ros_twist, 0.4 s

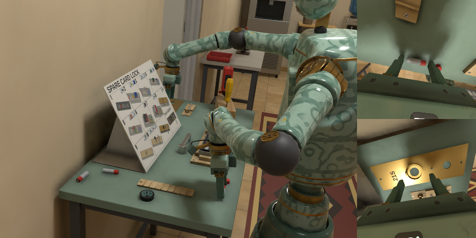R 622 -316 57, 1 0 -100, 2 -100 0, 66. L 281 285 18, -15 0 -99, 5 -100 0, 63. Base. Camera 208 1251 613, 21 -90 -37, -96 -26 8

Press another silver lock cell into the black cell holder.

right_twist: {linear: {x: -0.001, y: -0.001, z: 0.000}, angular: {x: -0.01, y: 0.02, z: 0.00}}
right_gripper: {position: 0.066}
left_twist: {linear: {x: -0.002, y: 0.000, z: -0.001}, angular: {x: 0.00, y: 0.00, z: 0.00}}
left_gripper: {position: 0.043}
cmd_vel: {linear: {x: 0.000, y: 0.000}, angular: {z: 0.000}}
